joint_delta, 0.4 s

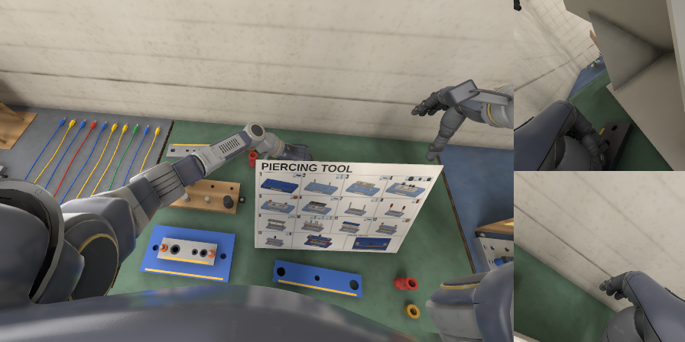R joints 70 64 -54 120 59 -101 27, 432 -301 325, 0 0 -100, 100 0 0, 96, tips 15 -12 123, 21 106 124, 4 106 125, -13 107 122, -28 104 102. L joints 9 41 -65 46 107 -53 -89, 470 -108 13, -6 -41 -91, -1 91 -41, 0, tips 21 -44 80, 17 -47 124, 6 -44 74, -10 -41 66, -22 -39 60. Torso joints 712. Base. Head 8 62. Camera 97 7 694, 46 7 -88, 14 -99 0

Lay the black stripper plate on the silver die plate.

R500501500500500500500500 L515496500507493492499500t500500500i500502499m500500500r500500501l500500500
